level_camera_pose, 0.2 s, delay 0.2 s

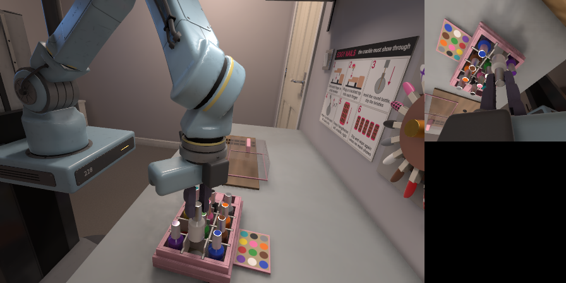R -6 217 276, 0 100 -1, -82 0 -57, 14. Base. Camera 342, 2 36 93, 100 -6 0
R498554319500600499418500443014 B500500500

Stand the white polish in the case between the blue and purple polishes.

R498564319500600499418499443000
